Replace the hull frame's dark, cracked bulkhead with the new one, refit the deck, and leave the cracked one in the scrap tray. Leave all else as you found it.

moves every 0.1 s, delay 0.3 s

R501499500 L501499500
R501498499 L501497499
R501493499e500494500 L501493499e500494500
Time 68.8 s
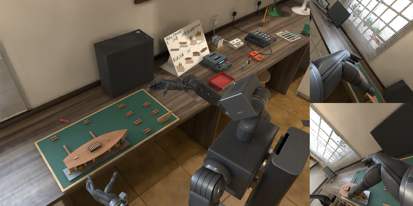C543 R498709499429512430430501571081t513490603i518589604m503590605r489590602l476588586e607747500 L447708373489504599599490511081t513510603i518411604m503411605r489410602l476412586e524761319

R501486499e500487500 L501487499e500487500
R501479500e500479500 L501479500e500480500
R501472500e499474501 L501472500e498475500
R501468500e498471501 L501467500e496471499
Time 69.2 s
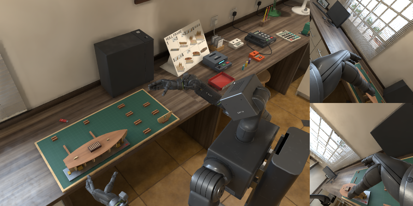C543 R498707498429512430430502571081t513490603i518589604m503590605r489590602l476588586e606745500 L447706373489504599599490511081t513510603i518411604m503411605r489410602l476412586e524760319

R501467500e498470501 L501467500e497470499
R501469499e499471500 L501469499e499471499
R501469499e499471500 L501470499e499471499
R501470499e500472500 L501470499e499472500
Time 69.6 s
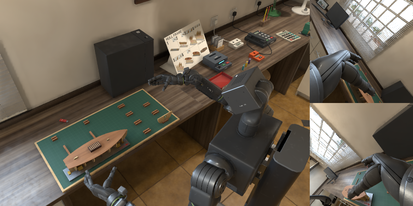C543 R498697499429512430430502571081t513490603i518589604m503590605r489590602l476588586e606736501 L447697373489504599599490511081t513510603i518411604m503411605r489410602l476412586e523751319

R501471500e500472500 L501471500e499472500
R501473500e501473500 L501473500e501473501
R502472500e500473500 L502472500e500472500
R502472499e500473500 L502472500e500473500
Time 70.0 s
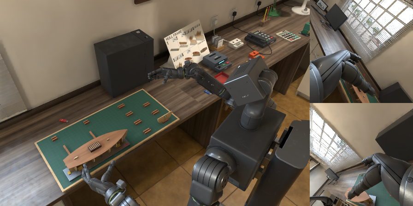C543 R498687498429512430430501571081t513490603i518589604m503590605r489590602l476588586e606726501 L447687373489504599599490511081t513510603i518411604m503411605r489410602l476412586e522741319

R502473499e500473500 L502473500e500473500
R501474499e500474500 L501473499e500474500
R501474500e500474500 L501473499e500474500
R501473500e499474500 L501473499e500474500
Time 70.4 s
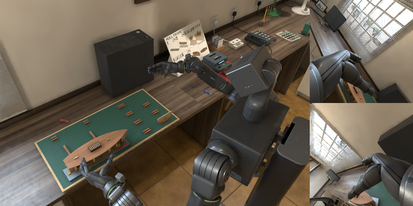C543 R498678498429512430430501571081t513490603i518589604m503590605r489590602l476588586e606717501 L447678373489504599599490511081t513510603i518411604m503411605r489410602l476412586e522732319

R501474500e500474499 L501475500e501474501
R501479500e502476498 L501479500e505476502
R501486500e502483498 L501486500e505483502
hold
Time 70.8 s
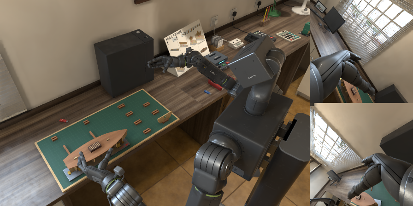C543 R498670499429512430430501571081t513490603i518589604m503590605r489590602l476588586e606709501 L447669373489504599599490511081t513510603i518411604m503411605r489410602l476412586e523723319

hold
R501498499
hold
hold
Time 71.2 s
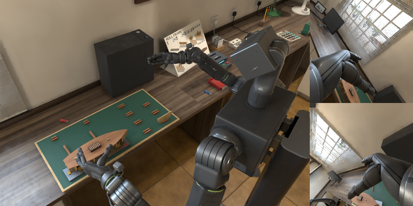C543 R498667499429512430430501571081t513490603i518589604m503590605r489590602l476588586e607704500 L447666373489504599599490511081t513510603i518411604m503411605r489410602l476412586e524719319

hold
hold
B503505498
B507514494
B513524489
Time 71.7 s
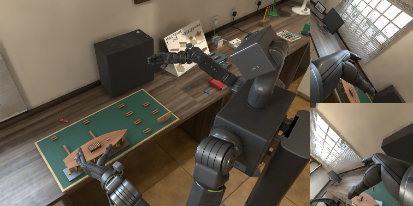C543 R498666498429512430430501571081t513490603i518589604m503590605r489590602l476588586e607704500 L447666373489504599599490511081t513510603i518411604m503411605r489410602l476412586e524719319

B519533485
B523541481
B527548478
B530553476
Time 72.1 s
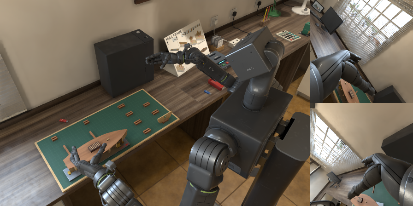C543 R492666497427511432432501573081t513490603i518589604m503590605r489590602l476588586e599704495 L437666374492504600599491508081t513510603i518411604m503411605r489410602l476412586e511719317

B531556474
B532556474
B531555475
B529552476
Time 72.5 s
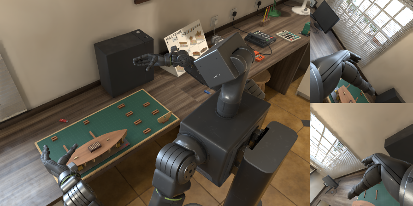C543 R475666495423512438437501578081t513490603i518589604m503590605r489590602l476588586e583704485 L412666375500504600600490501081t513510603i518411604m503411605r489410602l476412586e482719313

B526546478
B523539482
B518532486
B512523490
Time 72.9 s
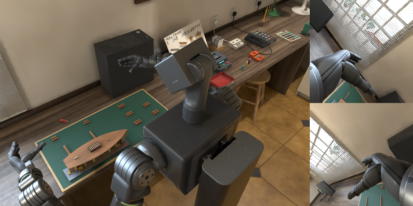C543 R458666493418512444443502582081t513490603i518589604m503590605r489590602l476588586e566704476 L386666378507504600599490493081t513510603i518411604m503411605r489410602l476412586e453719312

B506512494
hold
hold
hold
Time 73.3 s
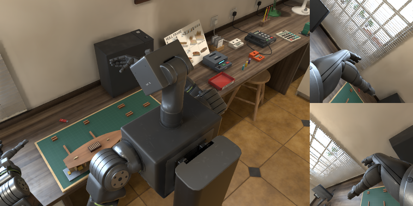C543 R451666493417512446446502584081t513490603i518589604m503590605r489590602l476588586e558704472 L374667381510504599599490490081t513510603i518411604m503411605r489410602l476412586e439719312

hold
hold
hold
hold
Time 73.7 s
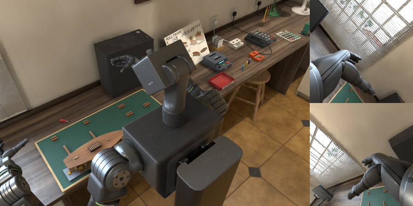C543 R452666493416512446446501584081t513490603i518589604m503590605r489590602l476588586e558704472 L376666381510504599599491490081t513510603i518411604m503411605r489410602l476412586e439719312

hold
hold
hold
hold
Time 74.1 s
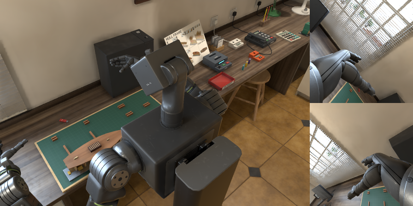C543 R452666493416512446446501584081t513490603i518589604m503590605r489590602l476588586e558704472 L375666381510504599599490490081t513510603i518411604m503411605r489410602l476412586e439719312

hold
Lr500501500
Li501500500m501500500r500517501l501507503
Li502500500r501544490l503531505
Lm502500500r502552464l506551488
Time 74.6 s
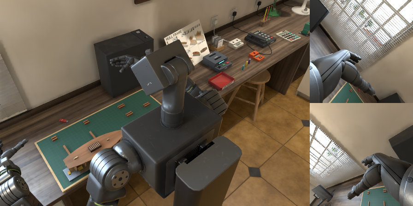C543 R452666493416512446446501584081t513490603i518589604m503590605r489590602l476588586e558704472 L375666381510504599599490490081t513510603i518411604m503411605r489410602l476412586e439719312

Lr502535457l505544464
Ll504520461
Ll500502478
Ll500499493
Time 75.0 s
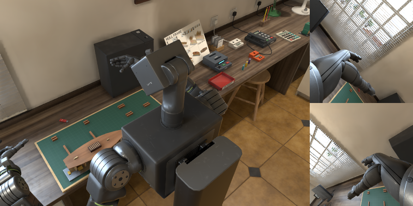C543 R452666493416512446446501584081t513490603i518589604m503590605r489590602l476588586e558704472 L375666381510504599599490490081t513510603i520411604m505411605r491466570l482465574e439719312

Lr500499496l500500498
Rr500499500
Ri501500500m501500500r500483501l501493503 Lr500500498
Ri502500500r501456489l503469505 Lr500500499
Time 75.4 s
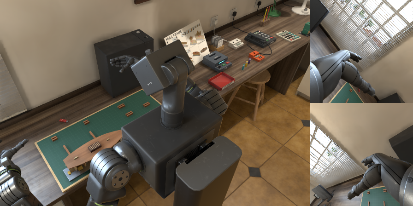C543 R452666493416512446446501584081t513490603i518589604m503590605r489590602l476588586e558704472 L375666381510504599599490490081t513511603i520411604m506411605r492467558l482467551e439719312

Rm502500500r502448464l506449488
Rr502466456l505456464
Rr501489468l504480461
Rl500498478
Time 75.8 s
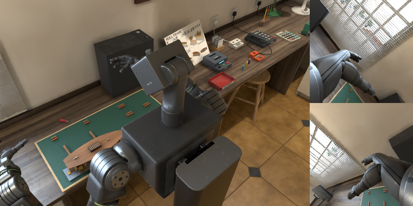C543 R452666493416512446446501584081t513490603i519589604m505590605r490544589l478553589e558704472 L375666381510504599599490490081t513511603i520411604m506411605r492466556l482467550e439719312

Rr500500496l500501493
Rt500502501i500495501m500497500l500500498 L501500500
Rt500508501i500489501m500492500 L503503505499501500500
Rt500511501i500486501m500488500 L504506512497503501500i500502501
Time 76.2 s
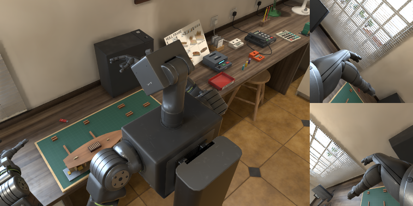C543 R452666493416512446446501584081t513489603i520589604m505590605r491533557l482533551e558704472 L375666381510504599599490490081t513511603i520411604m506411605r492466555l482467550e439719312

Rt500512500i500489500m500488500 L507511522495505502500t500498501i500501501m500502500
Rt500512500i500489500m500488500 L509517532493507503500i500503501m500503500
Rt500512500i500489500m500488500 L512523542491509503500t500496501i500503501m500502500
Rt500514500i500489500m500488500 L514527550489511503500t500488503i500507502m500507501r500500498l500500498
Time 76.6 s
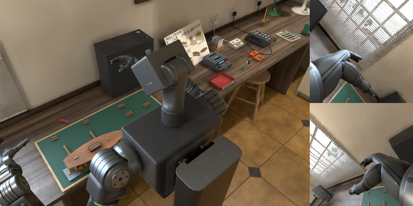C543 R452666493416512446446501584063t513501604i520574606m505578605r492533556l482533550e558704472 L376668385513507599599491488081t513510603i520412605m505411605r492466555l482467550e439719313

Rt500512500i500488500m500488500 L516530555487512504500t500497501i500499500m500501500r499500500l501500500
Rt500510500i500494500m500489500 L518533556486513505500t500493501i500501500m500503500r500500499l500500499
Rt500508500i500494500m500495500 L521535555485513506500t500503499i500497499r500500501l500500501
Rt500503500m500496500 L524537554485514507500t500500499i500500499m500504500
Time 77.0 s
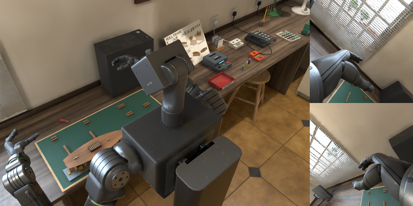C543 R452666493416512446446501584032t513516605i520560606m505562605r492533556l482533550e558704472 L380677400524518595597492477072t513502606i520418607m505416606r492466554l482467549e434718315

Rt500499500i500498500m500499500r500500499 L528539551484514509500i501498499
Rt500504499i500497499m500496499l500500499 L530540548484514510500t500498500i501498499m500504500
Rt500502500i500500499m500499500 L532541544483514511500t500497500
Ri500501500l501500500 L533542540483514512500t500497500i500500499m500504500
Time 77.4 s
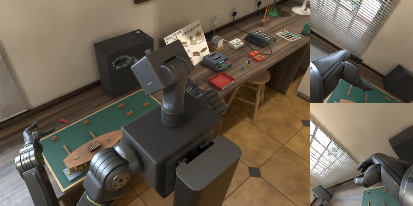C543 R452666493416512446446501584020t513522605i520555606m505556605r492533556l482533550e558704472 L388690418536536586593494464070t513502605i519420607m505419606r492466555l482467550e428717320

L534542536483515513500t500497500i500495499
L534542531484515513500t500494501i500496499m500503500r500500499l500500499
L533542526484514514500t500483500i500502500m500508499r500500498l500500498
L531543521485514514500t500498500i500499499m500503500r500500501l501500500
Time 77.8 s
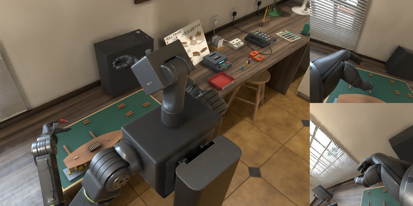C543 R452666493416512446446501584018t513524605i520555605m505554605r492533555l482533550e558704472 L399704432543556571587498450064t513499605i520421607m505423606r492466555l482467550e423716327

L530543517485514515500t500503499i500504499r500500501
L529543512485514515500t500504499i500506498m500500501l500500501
L528542509486513515500i500508499m500501500
L527542506487513514500t500493499i500499500m500506499r500500499
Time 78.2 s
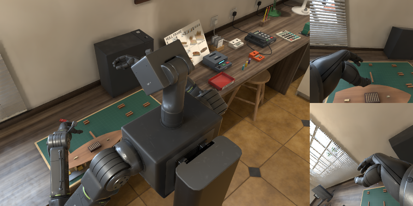C543 R452666493416512446446501584018t513524605i520555605m505554605r492533555l482533550e558704472 L409719440542574553577501437055t513492605i520421606m505428605r492467555l482467550e421717333

L523541505488511513500t500499500i500502500m500501500r500499500
L519539504490509510500i500503500
L512534502494506507500m500498500
L507527500
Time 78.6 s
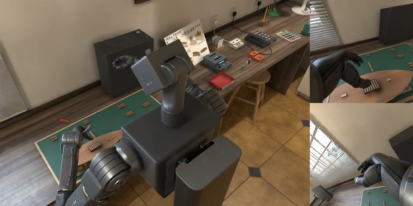C543 R452666493416512446446501584018t513524605i520555605m505554605r492533555l482533550e558704472 L417734442536587534567502426049t513489604i520426606m505431605r492466555l482467550e422718337

L503516499r500501500
hold
hold
L500500499
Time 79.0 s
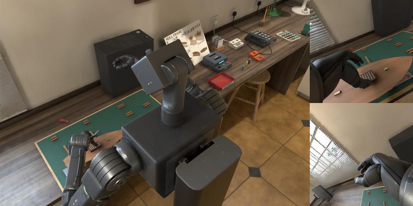C543 R452666493416512446446501584018t513524605i520555605m505554605r492533555l482533550e558704472 L420744443532591528563502422050t513491605i520429605m505429605r492466555l482467550e424720338

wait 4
R501499498 L501499498
hold
R501499498
R501499498
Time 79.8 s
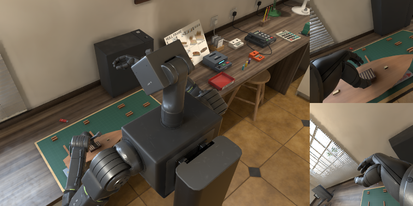C543 R452666493416512446446501584018t513524605i520555605m505554605r492533555l482533550e558704472 L420745443532591528563502422050t513491605i520429605m505429605r492467555l482467550e424720338

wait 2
L500504500t500499500
L500510500t499500500
L500515500t500495500i500502500m500503500
L500518499t500499500m500502500
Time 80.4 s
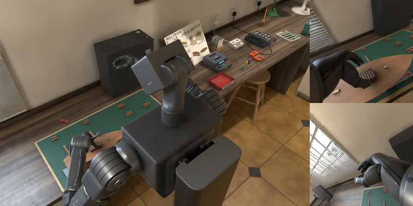C543 R452666493416512446446501584018t513524605i520555605m505554605r492533555l482533550e558704472 L420745442532591528563502422050t513491605i520429605m505429605r492467555l482467550e425720337

L500518499t500495500i500503500m500503500
L500516499t500501500i500501500m500501500
L500511500
Lm500499500
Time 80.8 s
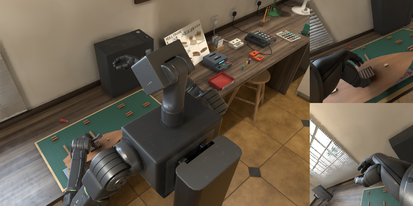C543 R452666493416512446446501584018t513524605i520555605m505554605r492533555l482533550e558704472 L420749443532591528563502422045t513489605i520431605m505431605r492467555l482467550e426721337

L501502499500500500500
L501501499t500498500i500503500m500503500
Lt500492500i500508500m500508500
Lt500488500i500512500m500512500
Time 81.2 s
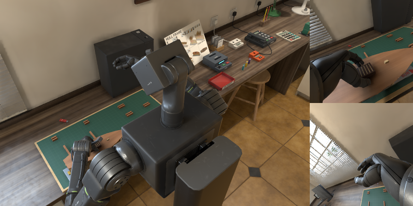C543 R452666493416512446446501584018t513524605i520555605m505554605r492533555l482533550e558704472 L420753443532591528563502422045t513489605i520432605m505432605r492467555l482467550e427721337

Lt500495500i500502500m499503500
Lt501483496i499508498m499507498r500499498l501500498
Lt502471490i498514496m499511496r500500497
Lt503469488i498517495m499514495l501500498
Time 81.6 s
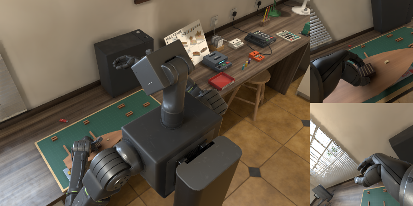C543 R452666493416512446446501584018t513524605i520555605m505554605r492533555l482533550e558704472 L420753443532591528563502422031t513483605i520439606m506439605r492467555l482467550e427721337

Lt503468487i498520494m499516494r500500498l501500498
Lr500500498
Lr500500498l500500498
Lt503469487m500516495r500500498l500500498
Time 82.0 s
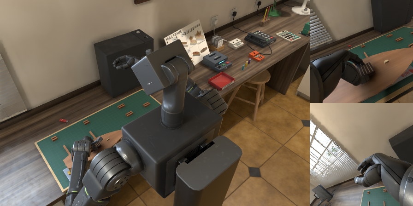C543 R452666493416512446446501584018t513524605i520555605m505554605r492533555l482533550e558704472 L420753443532591528563502422028t513480604i519439605m505439604r492466552l483467547e427721337

Lt502470488r500500498
Lt502471489i499519495m499515496r500500498l500500498
L501497499t502472490i499518495m499514496r500499498l500499498
L501493499t502473490i499517495m499513496
L500487499t502474491i499516496m499512496
L499482500t501482495i499512497m500508498r500499499l500499499
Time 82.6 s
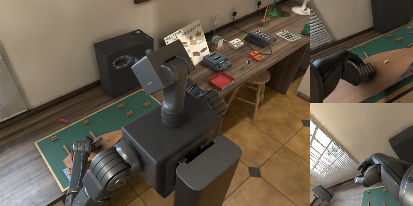C543 R452666493416512446446501584018t513524605i520555605m505554605r492533555l482533550e558704472 L420753443532591528563502422028t513480604i520440605m505440605r492466549l482467544e427721337

L493481499t501483495i499511497
L483483499502500501500t501480494i498512497m500509497
L469487498503500503500t502478493i498513497m499510497r499499499
L457489497505500504500t503472491i498515496m499513496
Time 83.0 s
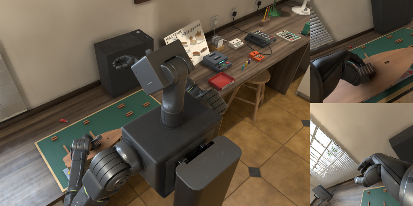C543 R452666493416512446446501584018t513524605i520555605m505554605r492533555l482533550e558704472 L420748443532591528563502422029t513481604i520440605m506439605r492465548l482465543e425721337

L447490497506500505500t503470489i498517495m499514495
L441491496507500505500t503469488m499515495r500499500
L438491497507500506500m499514495
L436491496507500506500t504470489
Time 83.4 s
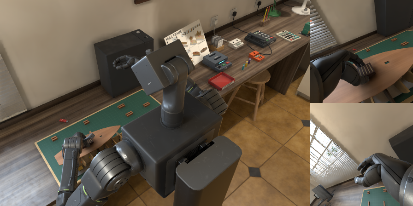C543 R452666493416512446446501584018t513524605i520555605m505554605r492533555l482533550e558704472 L407745443529590532562508422028t512481604i520440605m506440605r491464547l482465542e420717336

L437490497507499506500
L438490496507499506500t503472490i499516495m500513495
L443491497507499506500
L450492497506500505500t503474491i499515496m500512496
